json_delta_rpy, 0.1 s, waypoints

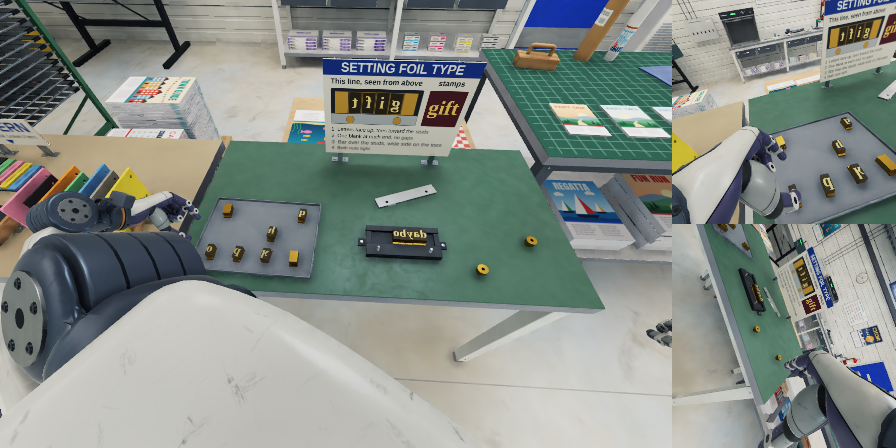R 469 -340 209, 41 -12 -91, 48 87 10, 96, tips 15 -12 123, 21 106 124, 4 106 125, -13 107 122, -28 104 102. L 200 543 132, 26 -37 -89, -81 -58 0, 29, tips 15 -16 124, 15 -77 125, 6 -43 74, -10 -40 66, -21 -39 60. Base. Head 37 54. Camera 108 44 649, 47 36 -81, 60 -80 0

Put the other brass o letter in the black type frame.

{"right": {"position": {"x": 0.0, "y": -0.1, "z": 0.0}, "rotation": {"roll": 0.4, "pitch": 0.1, "yaw": -0.6}, "thumb": {"thumb_x": -0.1, "thumb_y": 0.1, "thumb_z": 0.0}, "index": {"index_x": 0.0, "index_y": -0.1, "index_z": 0.0}}, "left": {"position": {"x": 0.0, "y": 0.0, "z": -18.3}, "rotation": {"roll": -0.2, "pitch": 0.1, "yaw": 0.1}, "thumb": {"thumb_x": 0.1, "thumb_y": -0.1, "thumb_z": 0.0}, "middle": {"middle_x": 0.0, "middle_y": 0.0, "middle_z": 0.1}, "ring": {"ring_x": 0.0, "ring_y": 0.1, "ring_z": -0.1}, "little": {"little_x": 0.6, "little_y": 0.8, "little_z": -0.7}}, "base": {"forward": -0.2, "left": 0.2, "turn_left": 0.0}, "head": {"pan": 0.1, "tilt": -0.2}}
